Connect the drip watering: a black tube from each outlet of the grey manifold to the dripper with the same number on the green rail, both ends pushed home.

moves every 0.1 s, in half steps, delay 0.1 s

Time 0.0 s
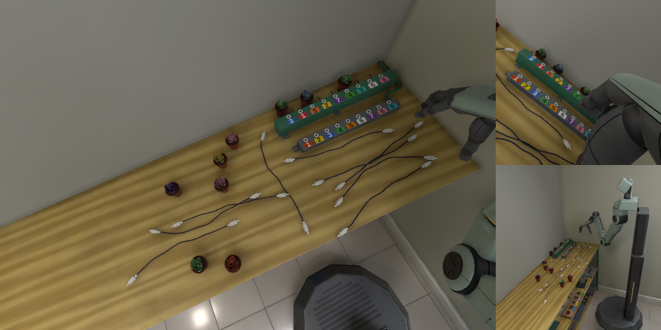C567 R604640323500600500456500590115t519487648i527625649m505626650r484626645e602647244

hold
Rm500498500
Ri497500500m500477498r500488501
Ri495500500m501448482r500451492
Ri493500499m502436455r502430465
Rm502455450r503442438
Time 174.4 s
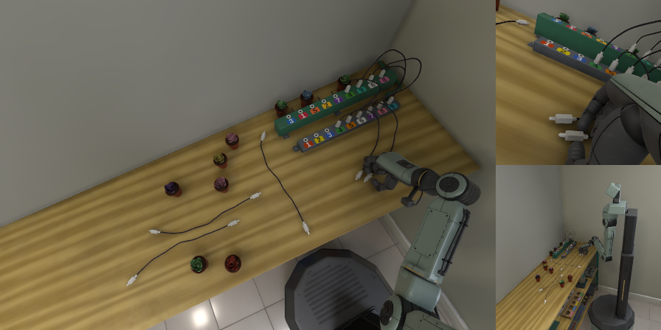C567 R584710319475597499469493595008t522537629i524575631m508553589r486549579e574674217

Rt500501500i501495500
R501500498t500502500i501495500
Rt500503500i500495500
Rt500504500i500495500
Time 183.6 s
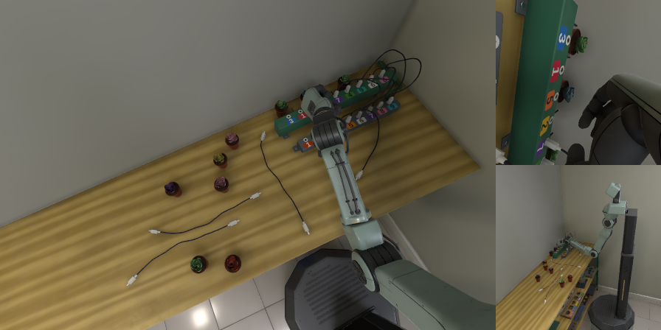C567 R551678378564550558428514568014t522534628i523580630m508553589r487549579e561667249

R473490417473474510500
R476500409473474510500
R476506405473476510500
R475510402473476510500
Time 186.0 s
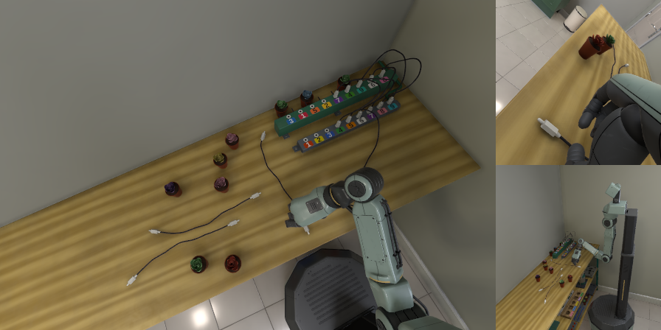C567 R523702286495599513406500466013t522534628i523580630m508552590r486549580e571674215

R503510484
R503522470500502500500
R502528468
R501528474t500501500i500499500
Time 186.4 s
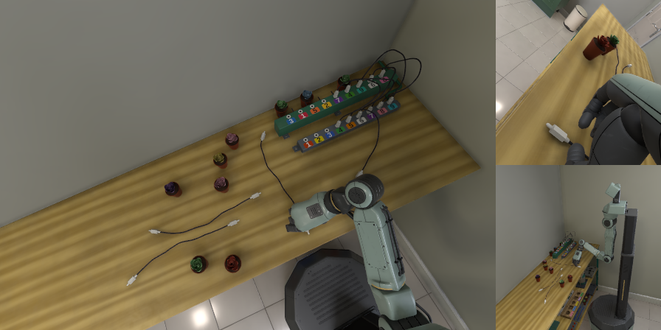C567 R524705282496599513406500467013t522534628i523580630m508552590r486549580e572674211

R502526486t500504500i500495500
R501522494
R501514498i500495500
Rt500502500i500495500
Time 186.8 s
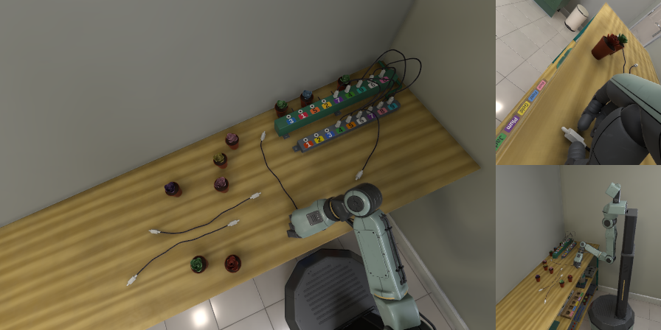C567 R524710279495599513406500467008t522537628i524575630m508552590r486549580e573674206

Ri500495500
Rt500502500i501495500
Rt500502500i501495500
Rt500503500i501495500
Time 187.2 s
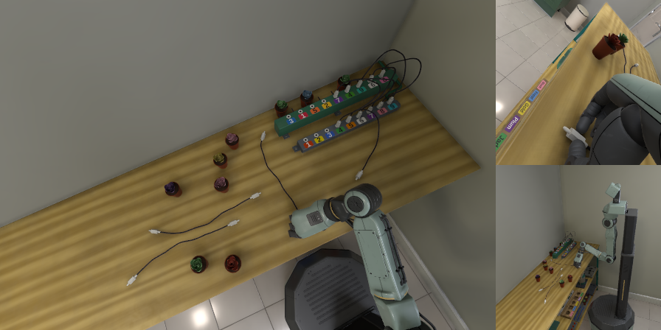C567 R524711279495599513406500467003t522539628i524570631m508552590r486549580e573674206

Rt500504500i500495500
Rt500503499i500497498m500500499
Rm500500498r500500498
Rt501505498i501495498m500500497r500500497
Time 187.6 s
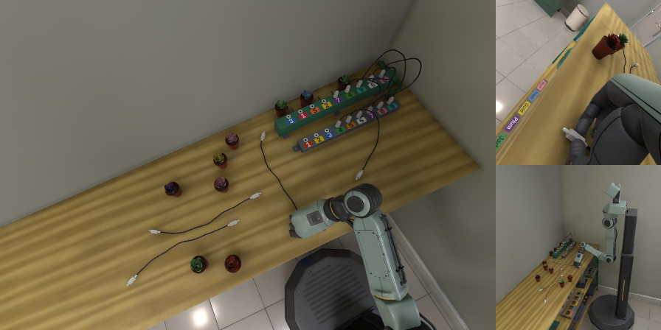C567 R524711279495599513406500467000t522540629i525567631m508552589r486549580e573674206

Ri501495498m500500497
R497496501501504498500t501506498i501494498r500500498
R496490503503508495500t501507497i501494497m500500498
R496482505503510493500i501493497r500500498
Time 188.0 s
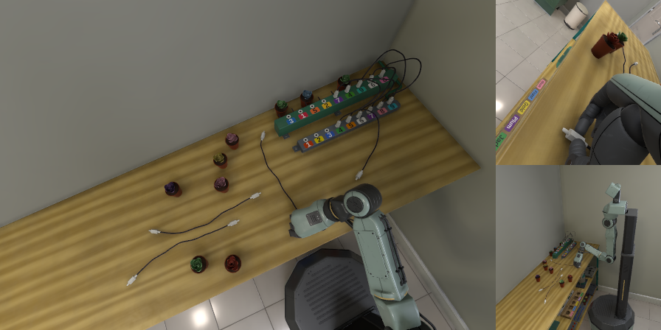C567 R524710280497599514405502469000t522541629i525567631m508553586r487549576e573674206

R495476506505512494500t501508497i501492496
R493468506508516493500
R495462506513520491500t501509496i502491495m500500499r500501499
R494458508517524488500
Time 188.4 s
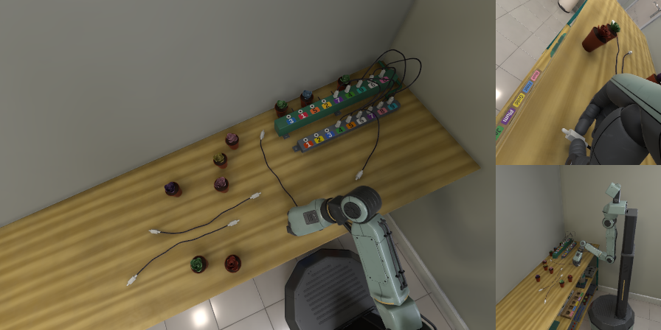C567 R523704281505598519402509480000t522541629i524567632m508553585r487549575e574674205

R491454509519526489500t502510495i502490494m500500498
R490452511521526488500
R492452512523528489500t502511495i502489494r500500499
R493454510525526490500
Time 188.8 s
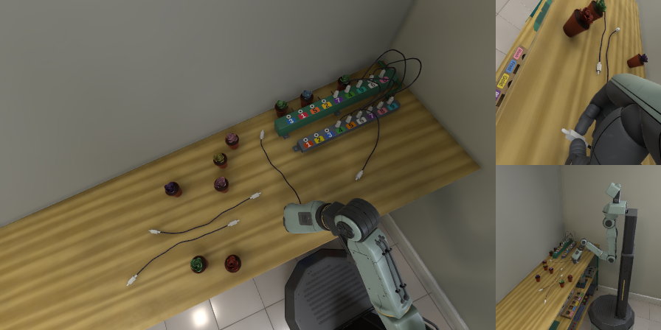C567 R522694284519593531402519501000t522541629i525566632m508553583r487550574e576673204

R493458510527524490500t502512494i503488493m500500499
R494460508527524490500
R494462508527524490500t502513494i501487492r500500499
R494460508528524491500
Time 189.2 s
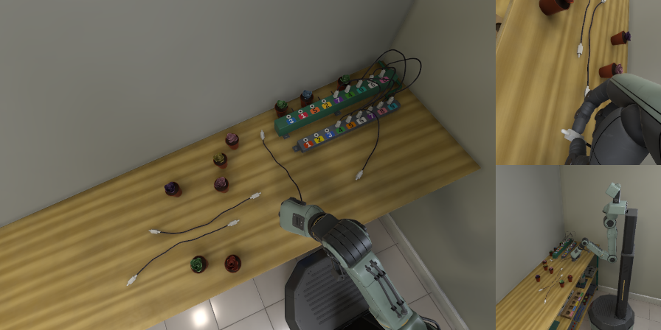C567 R521684287533584543406524525000t522541629i529566632m508553582r487550573e579673205

R496460509530522492500t502514493i500486490m500500499
R497460507530520492500
R497458507532520493500t503515493i503485490
R499456506533518496500
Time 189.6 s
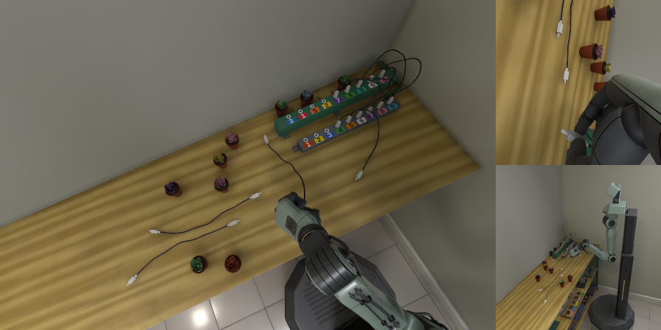C567 R521674289545571554413521545000t522541629i525566632m508553581r487550572e580673207

R499454506533516500500t503516492i503484489m500500499r500501499
R502450505534516503500
R505446504536516504500t503517491i503483488
R505444504535514505500
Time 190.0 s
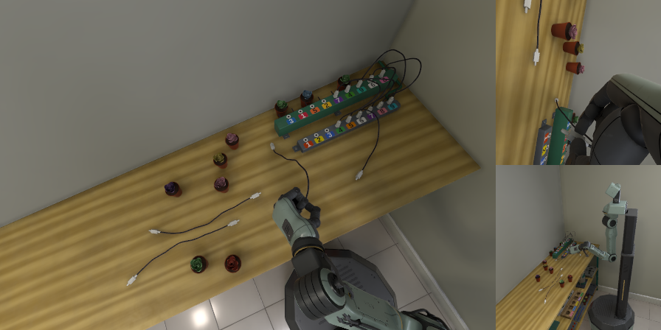C567 R521663290552556564420507560000t522542629i525566632m508553580r487550571e581673209

R505444504534512507500t503518490i504482487m500501499r500500499
R506442505532512506500
R506440505531510508500t503519490i504481487m500500499r500500499
R506440505532510511500
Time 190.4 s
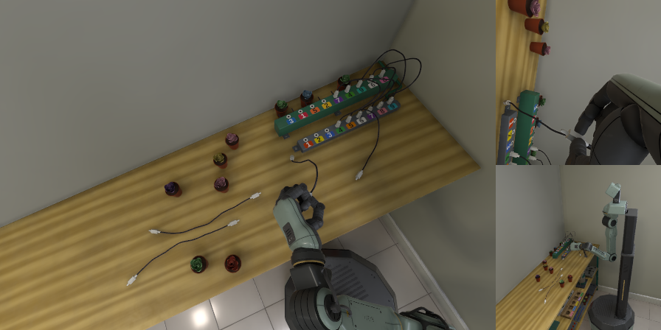C567 R522649292556542571426486566000t522542629i525566632m508554579r487550570e582673210

R506440505532510511500t503520489i504480485m500500499r500500499
R506440507532510513500
R506440507532510513500t504521488i504479484m500500499
R506440507531512510500
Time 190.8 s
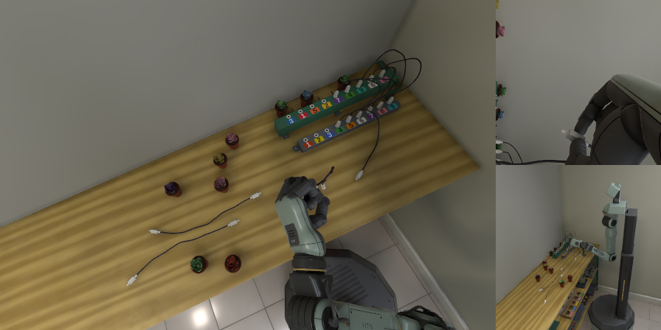C567 R524635293558530576434463565000t522542629i525566632m508553578r487550570e581673211

R505442509527514508500t504522488i505478484m500500499r500501499
R504446511523518507500
R503452512520520505500t504523487i505477483m500501499
R501460516515520501500
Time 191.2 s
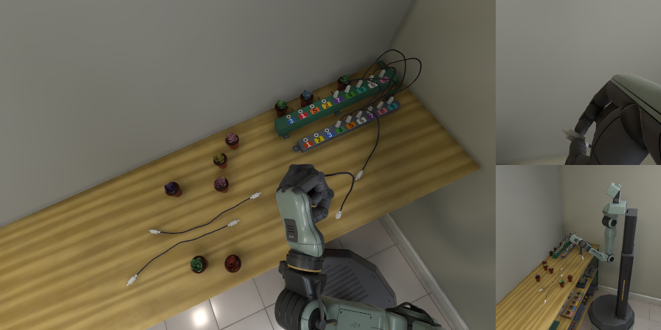C567 R525622295565520573445446564000t522542629i525566632m508553577r487551569e575674212

R502468519510520498500t504524486i506477482m500500499r500500499
R502482519503520495500
R500496518498518490500
R500514518493514488500
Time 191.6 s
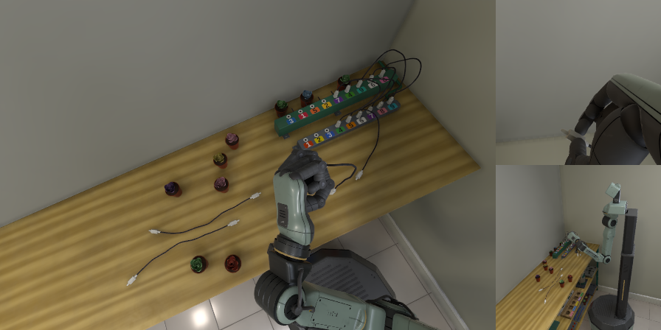C567 R526616298576515563454444569000t522542629i525566632m508554576r487551568e564674216

R500530518486512487500
R501548516482510487500
R500562513479506488500
R505572513476502489500
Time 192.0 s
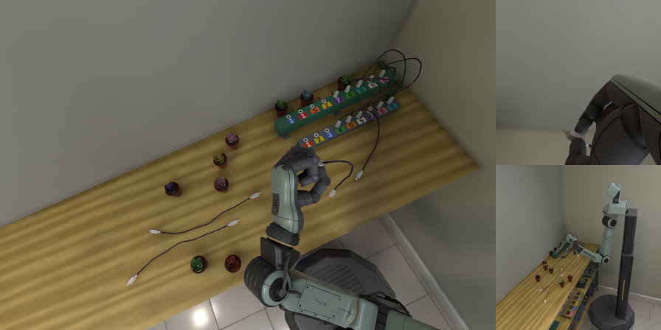C567 R526624302583513555455457578000t522542629i525566632m508554576r487551568e560673218

R507578519474498490500
R510580525476496491500
R514580531477494492500
R518576542478490494500
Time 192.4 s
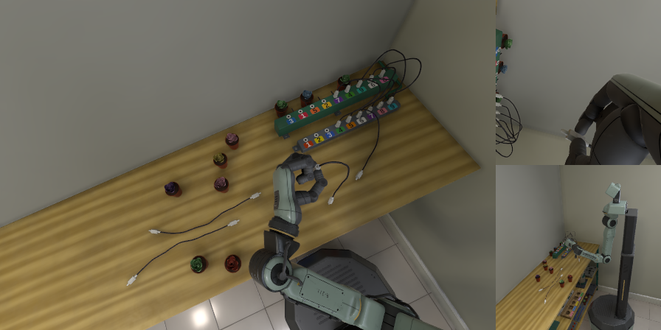C567 R528642306583515553451475584000t522542629i525566632m508554576r487551568e565674216

R523572550479488497500
R529564560480488500500
R532556568482488500500
R536546579487488500500
